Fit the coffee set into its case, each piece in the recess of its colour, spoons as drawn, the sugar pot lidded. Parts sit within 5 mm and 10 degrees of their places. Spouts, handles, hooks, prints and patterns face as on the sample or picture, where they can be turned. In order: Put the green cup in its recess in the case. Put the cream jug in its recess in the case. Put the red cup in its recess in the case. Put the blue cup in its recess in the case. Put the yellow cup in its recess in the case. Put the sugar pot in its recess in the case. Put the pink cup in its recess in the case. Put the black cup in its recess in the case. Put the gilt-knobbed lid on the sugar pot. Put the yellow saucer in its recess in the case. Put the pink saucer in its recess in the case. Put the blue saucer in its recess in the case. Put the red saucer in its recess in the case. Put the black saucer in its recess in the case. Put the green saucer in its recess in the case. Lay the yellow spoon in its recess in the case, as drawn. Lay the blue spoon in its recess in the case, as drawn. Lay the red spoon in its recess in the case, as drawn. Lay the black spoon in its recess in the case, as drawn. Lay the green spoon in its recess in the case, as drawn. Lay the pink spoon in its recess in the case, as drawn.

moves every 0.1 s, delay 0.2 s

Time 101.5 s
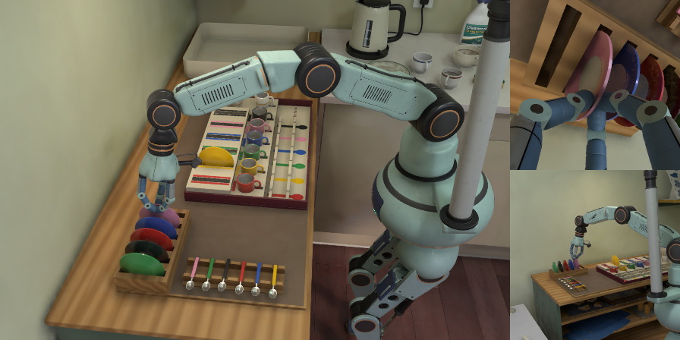C539 R440704463485597479489477403001t500490647i506505646m494505646e533632498

R501455502
R504458510
R508467523
R513479539499500499500i491490493m508491493
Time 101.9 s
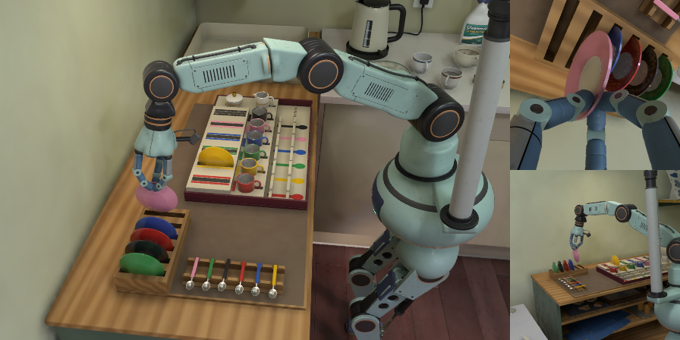C539 R440686464485597479489477403001t500490647i506505646m494505646e534629499

R517491552
R519498559499500500500
R520500562499500500500
R521500562499500500500
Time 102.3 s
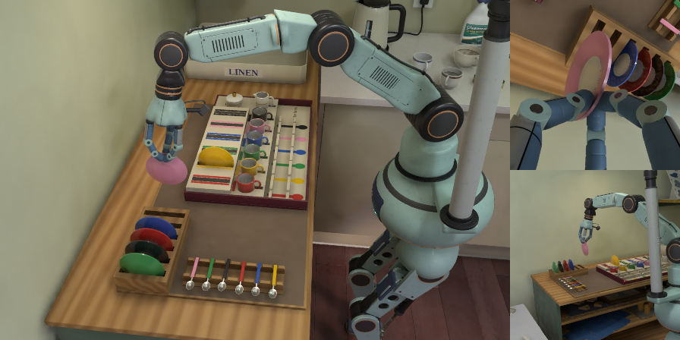C539 R447680485485596478489476404001t500490647i506505645m494505645e543614510

R521500563
R521500563
R519500561499500500500i492490494m507490494
R520501561
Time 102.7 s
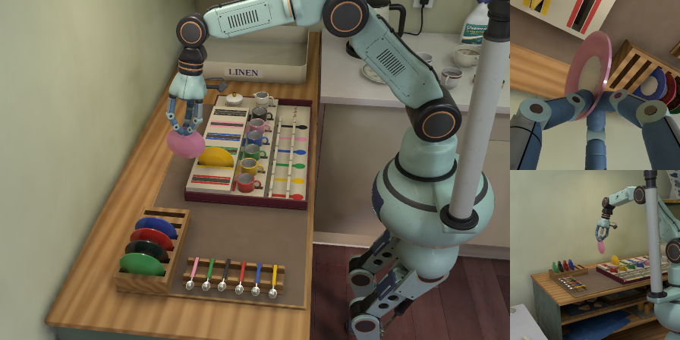C539 R456680513484596476489474404001t500490647i506505645m494505645e551605522

R520500561499500499500
R520500562
R520500561
R520504562500499500500
